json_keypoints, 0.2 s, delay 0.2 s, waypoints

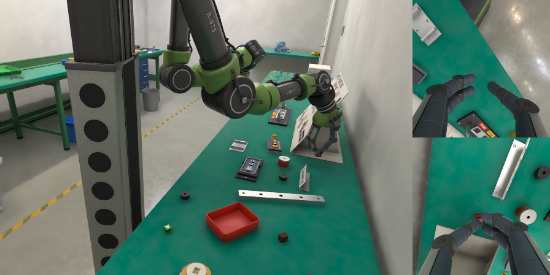R 554 92 77, -2 1 -100, -99 -10 2, 0, tips 0 -9 145, 12 8 147, -12 8 147. L 300 439 126, 0 0 -100, -50 87 0, 20, tips 0 19 146, 12 -18 147, -12 -18 147. Base. Camera 162 -800 490, 0 92 -40, 100 2 5
{"right": {"points": [556.6, 91.0, 197.5, 564.2, 92.8, 77.3, 544.3, 90.7, 77.7], "thumb": [0.0, -9.2, 145.2], "index": [11.5, 7.9, 146.6], "middle": [-11.5, 7.6, 147.1]}, "left": {"points": [300.1, 438.6, 246.4, 290.2, 455.9, 126.4, 310.2, 421.3, 126.4], "thumb": [0.0, 19.1, 145.7], "index": [11.5, -18.0, 146.8], "middle": [-11.5, -18.0, 146.8]}, "base": [0.0, 0.0, 0.000]}

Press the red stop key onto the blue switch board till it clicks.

{"right": {"points": [436.0, 80.1, 197.3, 443.1, 79.5, 77.1, 423.3, 81.7, 77.5], "thumb": [0.0, -3.9, 142.9], "index": [11.5, 3.4, 144.4], "middle": [-11.5, 1.8, 144.4]}, "left": {"points": [300.3, 437.8, 247.0, 289.8, 455.4, 127.0, 310.3, 420.6, 126.9], "thumb": [0.0, 19.4, 145.8], "index": [11.5, -18.3, 146.9], "middle": [-11.5, -18.3, 146.9]}, "base": [0.2, 0.5, 0.000]}
